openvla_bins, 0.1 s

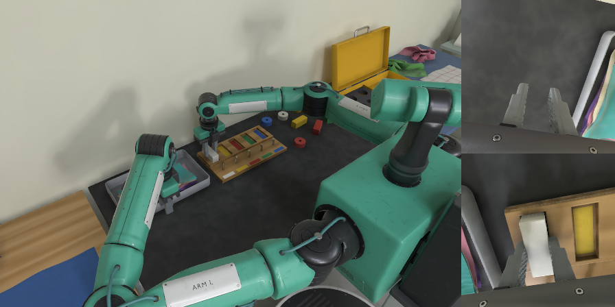R -78 -8 1308, 0 76 65, 81 -38 45, 27. L -181 145 952, 0 75 66, -60 -53 60, 26. Base. Camera 1748, 0 -76 -65

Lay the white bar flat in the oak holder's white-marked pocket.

128 128 128 128 128 128 50 128 128 128 128 128 128 61 128 128 128
